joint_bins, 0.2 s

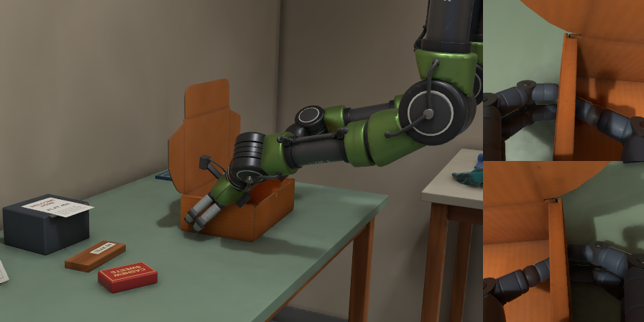R joints -5 -6 82 55 -48 50, 545 -124 20, 66 0 -75, 0 -100 0, 4, tips 0 -11 127, 12 11 130, -12 11 129. L joints -6 -6 82 54 -46 52, 543 115 19, 66 0 -75, 0 -100 0, 5, tips 0 10 127, 12 -12 129, -12 -12 129. Torso joints 740. Base. Camera -48 1309 455, 37 -90 -22, -92 -39 3

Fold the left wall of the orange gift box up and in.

128 127 130 127 127 129 0 128 126 129 128 129 128 128 129 129 128 127 130 127 127 130 0 128 130 129 128 127 128 128 127 128 128 128 128 128
